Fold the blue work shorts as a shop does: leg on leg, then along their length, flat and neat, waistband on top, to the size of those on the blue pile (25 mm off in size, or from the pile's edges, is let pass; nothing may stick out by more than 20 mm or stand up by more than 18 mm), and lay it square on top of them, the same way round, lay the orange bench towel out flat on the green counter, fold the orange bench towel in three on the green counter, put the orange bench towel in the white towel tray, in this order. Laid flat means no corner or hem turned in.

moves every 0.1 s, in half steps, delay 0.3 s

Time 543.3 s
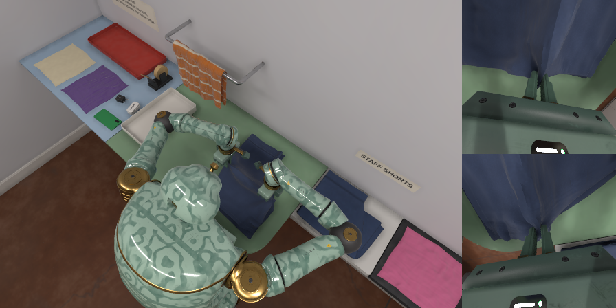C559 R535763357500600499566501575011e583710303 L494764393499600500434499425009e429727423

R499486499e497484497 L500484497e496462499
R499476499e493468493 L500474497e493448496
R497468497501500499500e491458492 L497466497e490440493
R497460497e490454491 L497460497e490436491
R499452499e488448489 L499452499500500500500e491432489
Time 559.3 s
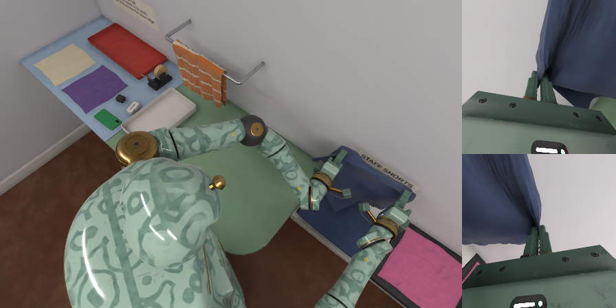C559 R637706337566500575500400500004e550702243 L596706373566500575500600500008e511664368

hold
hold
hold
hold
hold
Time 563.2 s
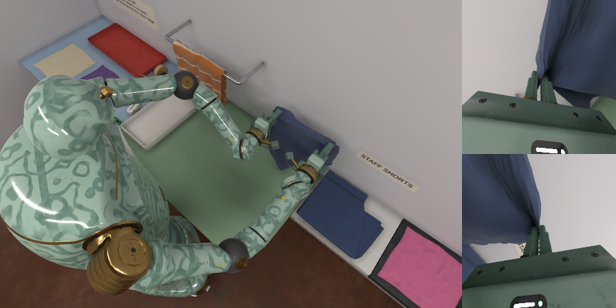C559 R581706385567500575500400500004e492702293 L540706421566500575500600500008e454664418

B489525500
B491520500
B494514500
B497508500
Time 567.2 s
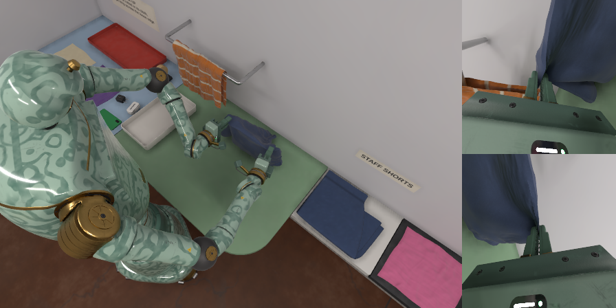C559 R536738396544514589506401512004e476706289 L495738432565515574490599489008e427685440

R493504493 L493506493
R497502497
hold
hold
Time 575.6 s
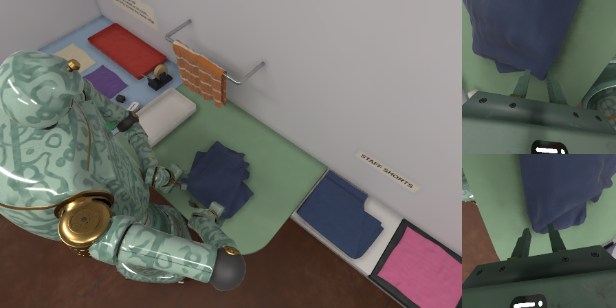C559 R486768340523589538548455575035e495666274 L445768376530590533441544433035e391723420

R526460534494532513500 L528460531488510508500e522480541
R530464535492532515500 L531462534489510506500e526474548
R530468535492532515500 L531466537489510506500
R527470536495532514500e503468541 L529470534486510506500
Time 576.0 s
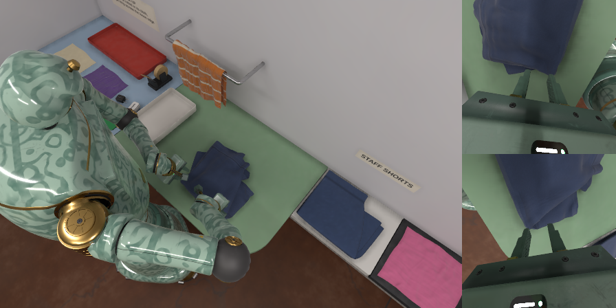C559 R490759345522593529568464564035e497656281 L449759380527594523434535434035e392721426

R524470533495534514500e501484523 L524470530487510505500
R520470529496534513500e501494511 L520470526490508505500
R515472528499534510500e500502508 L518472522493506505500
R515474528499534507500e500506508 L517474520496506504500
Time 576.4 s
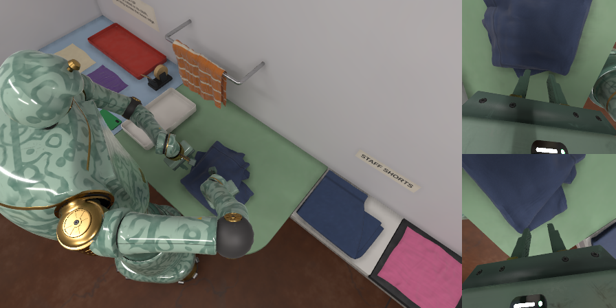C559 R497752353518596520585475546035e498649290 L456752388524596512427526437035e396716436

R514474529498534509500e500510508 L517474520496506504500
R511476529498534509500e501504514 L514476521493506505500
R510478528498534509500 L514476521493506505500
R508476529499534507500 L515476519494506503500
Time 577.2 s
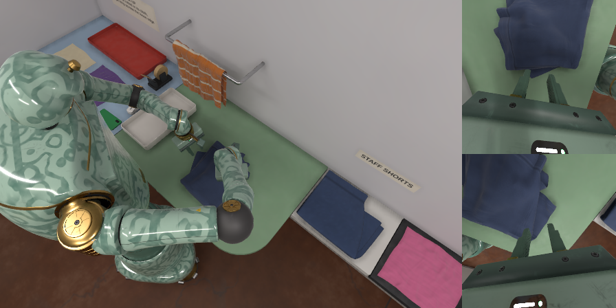C559 R502741365511599510599489496035e498648298 L463741397518598501420515442035e401709444

R506484527499536507500 L512484519494506503500
R504486525499534507500 L514486518494506503500
R504488522497534506500 L512486516494506503500
R503488524499534504500 L512488516496506502500
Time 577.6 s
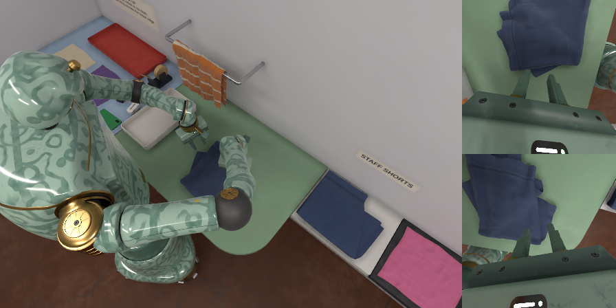C559 R504737371507600507595495469035e498647304 L466737401515599496417510445035e403705447

R503488524499536504500 L511488518496506502500
R503488524497536503500e490486534 L509488519496506502500
R500490524497534503500 L509490519496506502500
R498490523497534503500 L509492519497506503500
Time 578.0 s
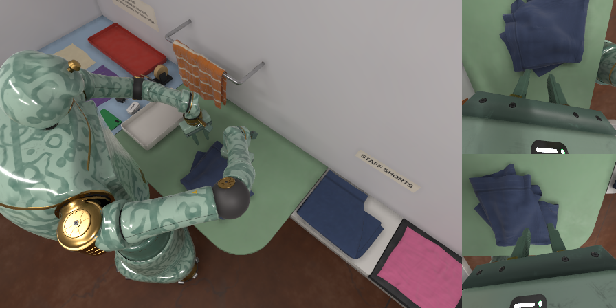C559 R505735377504600504584499445035e496646310 L469735405512599491414506449035e404703448

R498492523497536503500 L509492519497506503500
R498492523499536501500 L509492519496506502500
R497494521499532501500 L508492518496506502500e501500501
R495494517499530504500 L505494515496504502500
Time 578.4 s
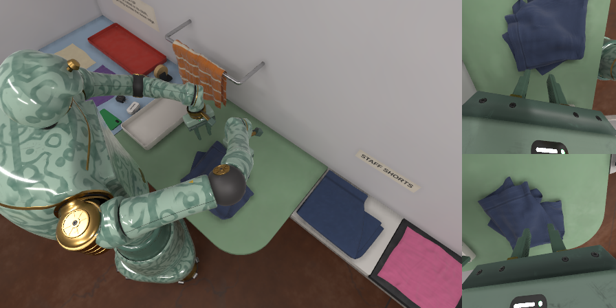C559 R505733382502600501566499425035e494644317 L471733409510599488412503453035e405701450

R496496513499524504500 L505496513497504503500
R498498509499516501500 L505496510499502501500
R497498506500510500500 L502498504
hold
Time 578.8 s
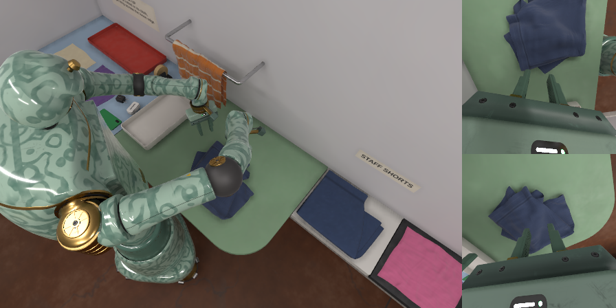C559 R504732386500600500547500412035e493644322 L472732413508599485410500456035e405700450

hold
hold
B500499501
R500500500 B503496508
B508489521
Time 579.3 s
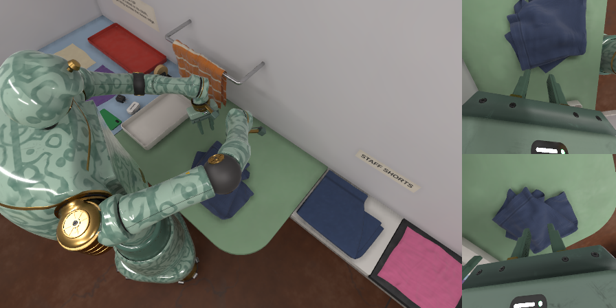C559 R504732387500600500543500410035e492644323 L473732413508598484410500456035e405700451

B513481536
B518474549
R503500497 B522469558
B524466563
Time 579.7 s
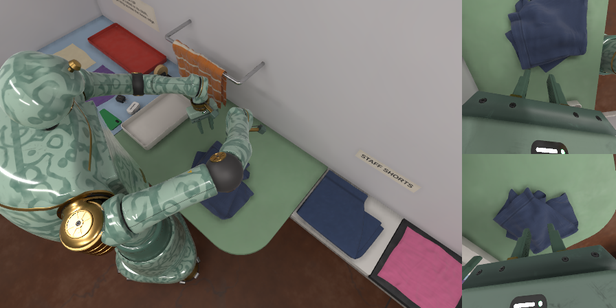C559 R505732390500600500547500412035e498644326 L473732415508598485412500453035e403700449

B524466564
B523468562
B521471556
B517475547
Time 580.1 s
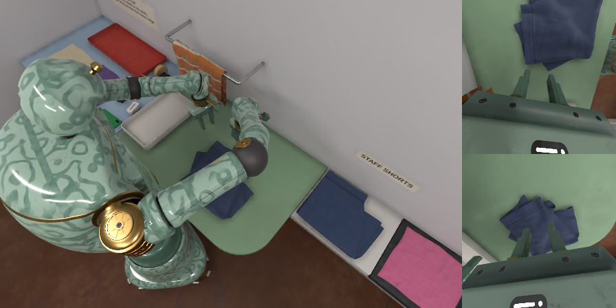C559 R510732403500600500562500422035e515644340 L474732422511598486422500438035e399700442

B512482534
B507490519
hold
hold
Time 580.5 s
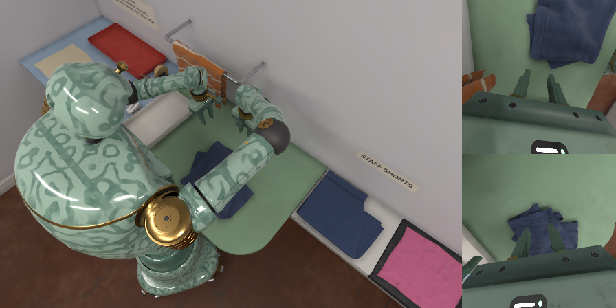C559 R512732415500600500574500433035e526644352 L473732428513598488433500426035e396700437

hold
hold
hold
R500502500e506514497 L500502500e498494509
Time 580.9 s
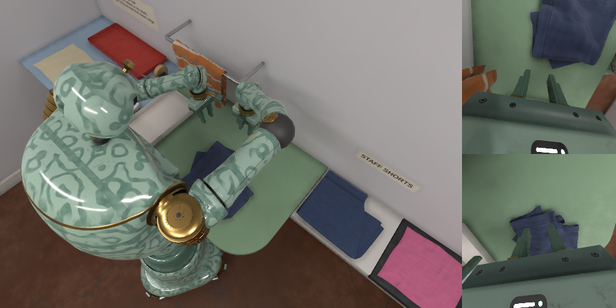C559 R512732417500600500575500434035e526644353 L473732429513598489434500425035e396700437

R497514500e518546489 L499514499e493486526
R499530499e523578486 L500530497e490488537
R501544499e523592486 L501542499e493498537
R503554500e518596489 L500552500e493508531
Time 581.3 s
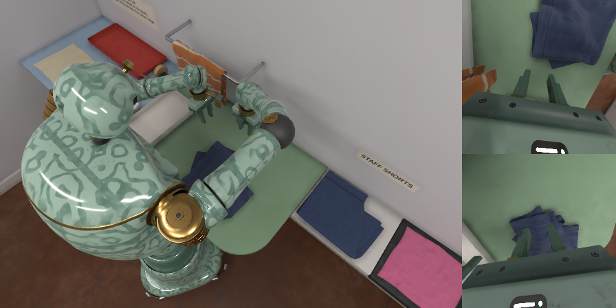C559 R512732417500600500575500434035e528648352 L473732429513598489434500425035e395699439

R500550500e514584494 L500550500e497514524
R497540500e511566497 L500540500497500500500e500518521
R499538499e510560498 L499536499e501520520
R501540499e510562498 L499538499e499522518
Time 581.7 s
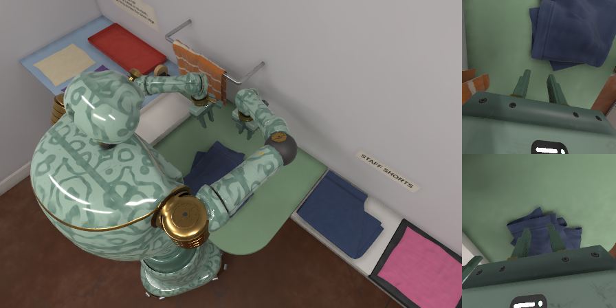C559 R512743416500600500575500434035e532668350 L473743429513599489434500425035e394700446

R500536500e510558498 L501536499e502522518
R499536499500498500500e511560499 L501534499e502518518
R499530499e511556499 L499528499e502514521
R500514500e510544498 L499516499501500499500e502502521
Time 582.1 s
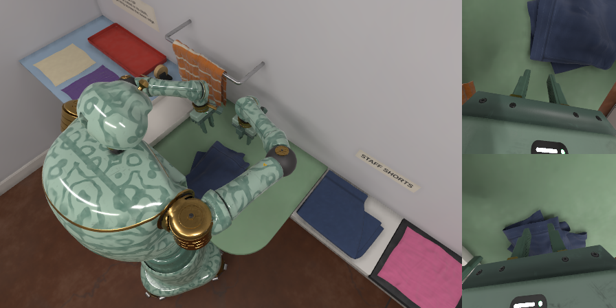C559 R512752417500600500575500434035e535681349 L473752429513598488434499425035e394705450

Re504522498 Le502492513
hold
hold
L499500499
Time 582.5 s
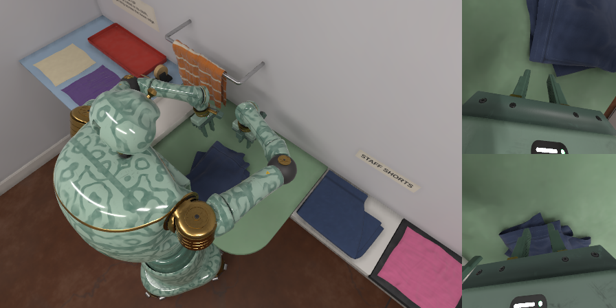C559 R512757417500600500575500434035e537690349 L473757429513598489435500424035e395706454

hold
R500502500500504500465 L500500500500500500540
R499502499500508500500 L500500497
R500504500500514500500 L500502497
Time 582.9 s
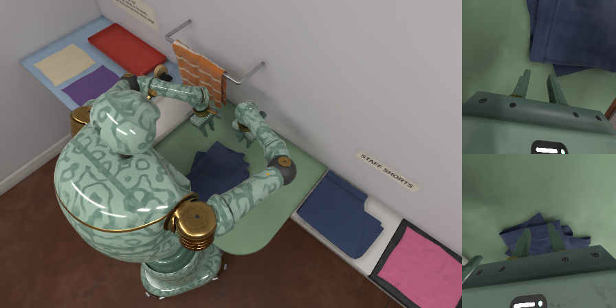C559 R512757417500600500575500434035e536690349 L473757429513598489434500424035e395705454

R500506500500520500500 L500502497
R500508500500526500500 L498502496
R500510500500530500500 L498504496
R500510500499532499500 L498504496
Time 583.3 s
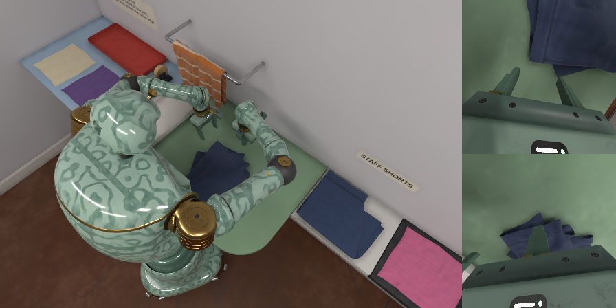C559 R512758417500600500570500428000e536690349 L473757429513598489434500424075e395705454

R500512500499534499500 L498504496
R500512503501534499500 L498504496
R501510501501534499500
R501510501500534500500 L500502494
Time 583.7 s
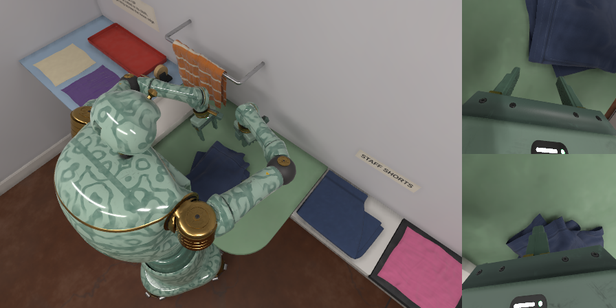C559 R512760417500600500552500414000e536691350 L473758428513598489434500425075e395706453

R500510500500532500500 L500504494
R500512500500532500500
R500512500500534500500 L500502497
R499512501500534500500 L498504496
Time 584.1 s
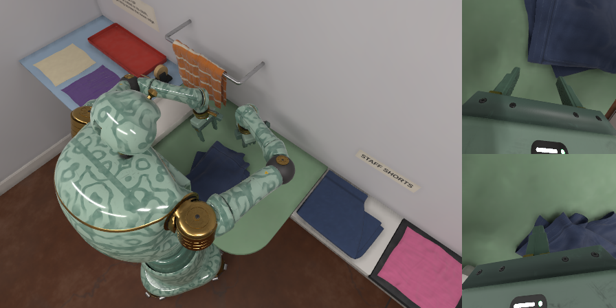C559 R513762417500600500530500405000e535691350 L473758427513598489434500425075e395706453

R499510501501532499500 L498504496
R500510500501532499500 L498502496
R500512500501534499500 L498502496
R501512501504534498500 L500504497499500501500
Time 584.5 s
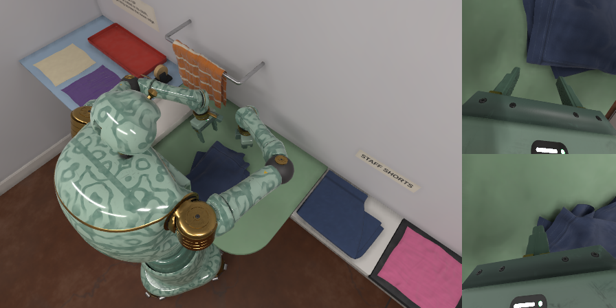C559 R513765418500600500502500400000e535692351 L473760427513598489434500425075e395707453

R500512503504532498500 L500504497
R500512500503532500500 L498504496
R500512500501534499500 L498502496
R500512500501534499500 L498502496
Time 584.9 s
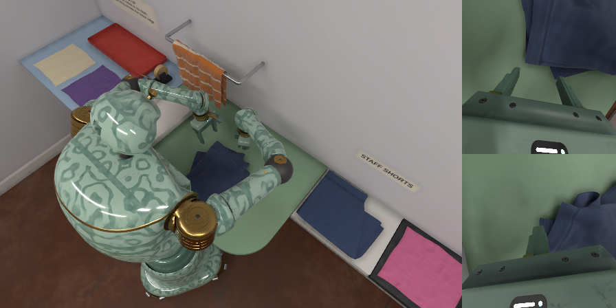C559 R513768418502600503477503403000e534693350 L473760426513598488434499424075e395708453

R499512501504532498500 L498502496
R500512500504530498500 L500504497
R500510500501528499500 L500502497
R500508500501522499500 L500502497
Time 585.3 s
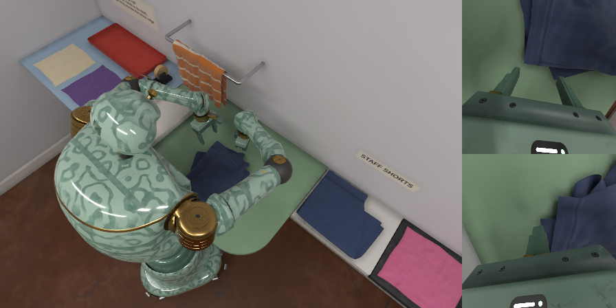C559 R513771418503600504453505412000e534694351 L472761425513598488434499425075e395708453

R500506500501516499500
R499504499500510500500 L500500497
hold
L499500499
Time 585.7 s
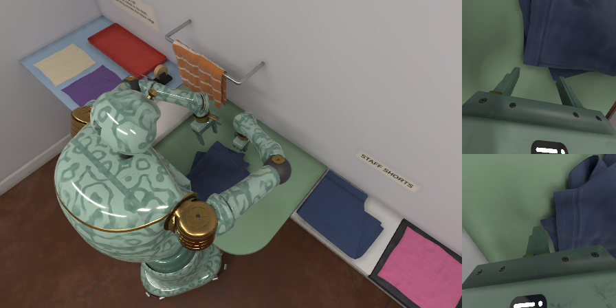C559 R513773419505600505437507422000e533694351 L473762425513598488434499425075e395708452

R500498500
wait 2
R500502500
R499504499
R499508499
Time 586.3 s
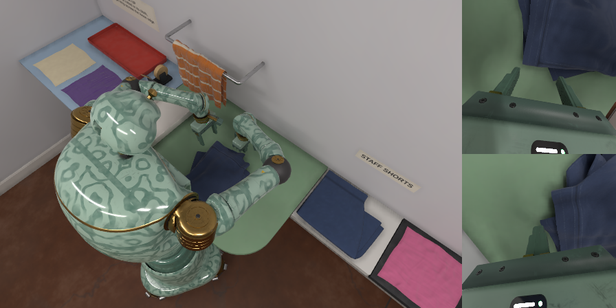C559 R513773419505600505435507424000e533694351 L473762425513598488434499425075e395709452

R499510499
R499514499
R496516499
R496514499
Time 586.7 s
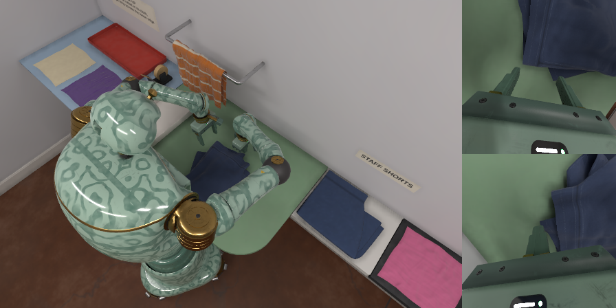C559 R513775419505600505435506424000e533696351 L472762425513598488434499425075e395709452

R499512499
R501508499
R499506499
R499502499
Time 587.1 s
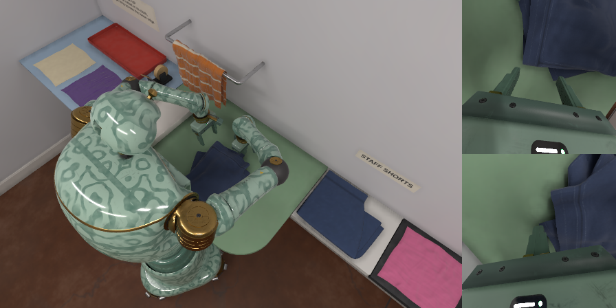C559 R512779418505600504435506424000e532698352 L472762425513598488434499425075e395709452

hold
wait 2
R500500500
R500502500
R499504499
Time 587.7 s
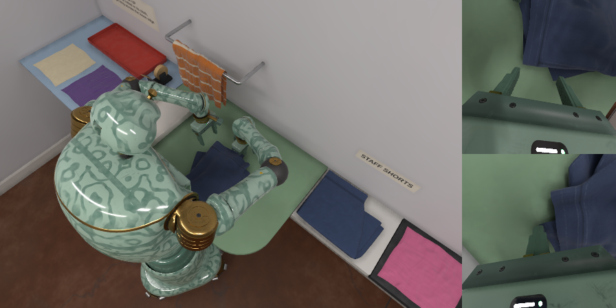C559 R512779418505600505435507424000e532698352 L473762425513598488434499425075e395709452

R499504499
R500504500
R500504500
R499504499
R499504499
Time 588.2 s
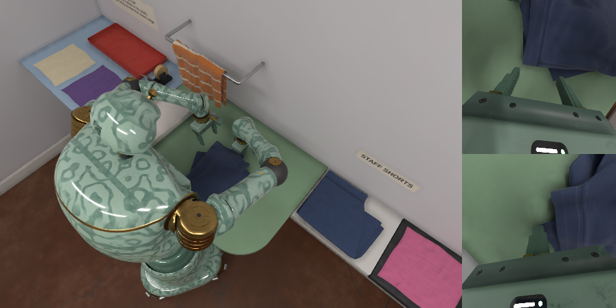C559 R512780418505600505435507424000e531699352 L473762425513598488434499425075e395709452

hold
R500504500
hold
R501504496
R504504496
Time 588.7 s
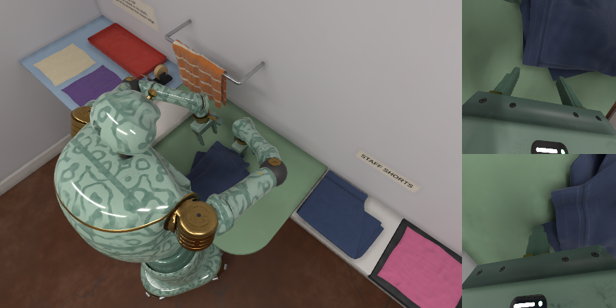C559 R512781419505600505435507424000e531699352 L472762425513598488434499425075e395709452

R507504493
R508504491
R509504490
R511504488
R512504487
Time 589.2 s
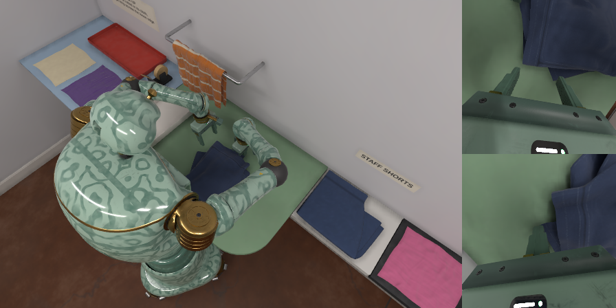C559 R513781418505600505435507424000e532699351 L472762425513598488434499425075e395709452

R513504485
R512504487
R509504487
R511504485
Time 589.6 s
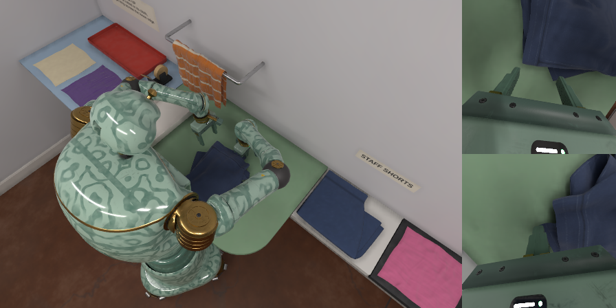C559 R515781416504600505435507424000e534699348 L472762425513598488434499425075e395709452

R511504485
R511504485
R509504484
R506504484
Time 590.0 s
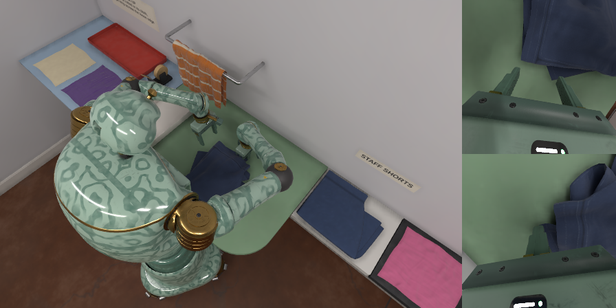C559 R517781413504600505435507424000e536699346 L472762425513598488434499425075e395709452

R506504484
R506504484
R505504486
R502504489500500500500
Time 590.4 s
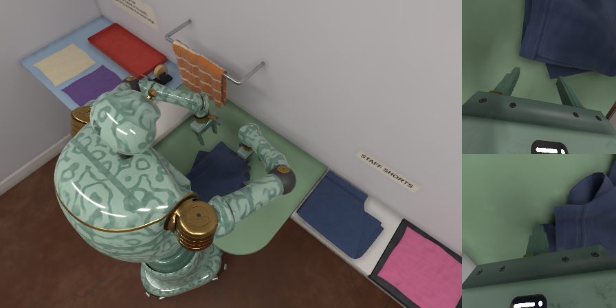C559 R518781410505600505435507424000e538698343 L472762425513598488434499425075e395709452

R502506491
R501506493
hold
hold
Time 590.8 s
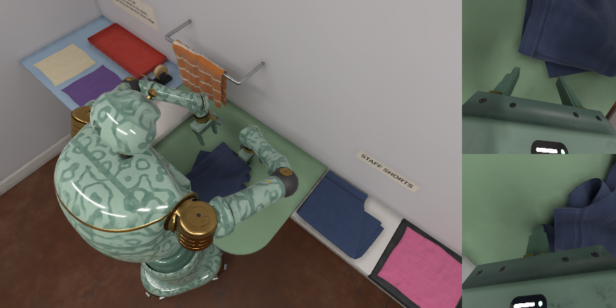C559 R519781408504600505435507424000e539698342 L472762425513598488434499425075e395709452

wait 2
R500504494
R497504492
R494504492
R492504490
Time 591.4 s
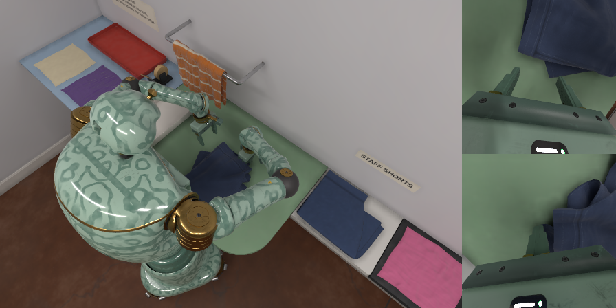C559 R519781408504600505435507424000e539698341 L472762425513598488434499425075e395709452

R491504489
R491504489
R490504491
R490504491
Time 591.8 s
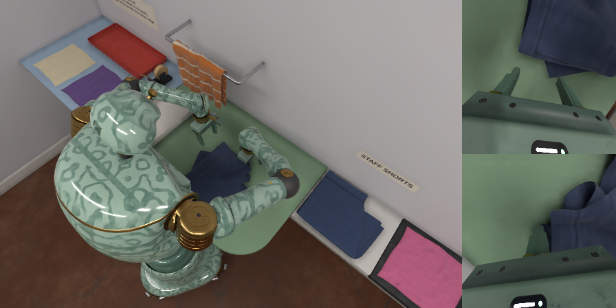C559 R518781406505600505435507424000e540698341 L472762425513598488434499425075e395709452

R491504489
R492504490
hold
R496504496
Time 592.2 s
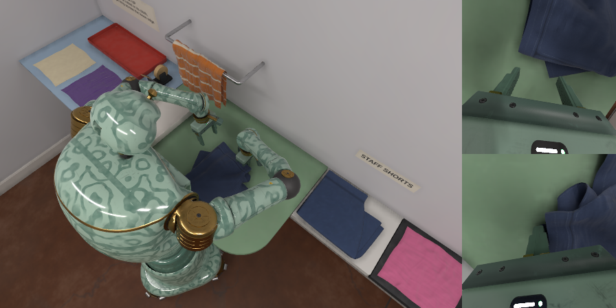C559 R516781405505600505435507424000e540698340 L472762425513598488434499425075e395709452

hold
hold
hold
R501498499
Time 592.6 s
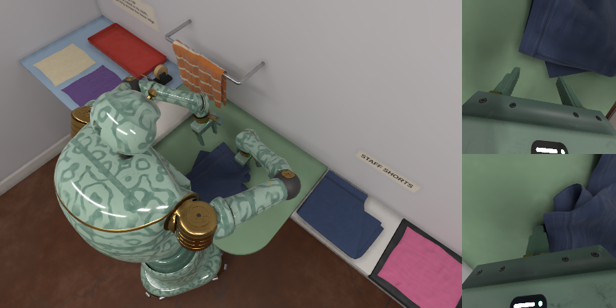C559 R515781404505600505435507424000e540698340 L472762425513598488434499425075e395709452

R501492499
R503482500
R504472501
R507468495
R509468490502500504500
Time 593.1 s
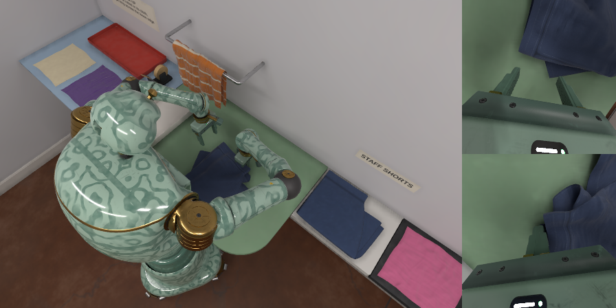C559 R515780404504600505435507424000e541697340 L473762425513598488434499425075e395709452

R512468481502500507500
R514472475500500508500
R514482472499500507500
R513492471500500506500
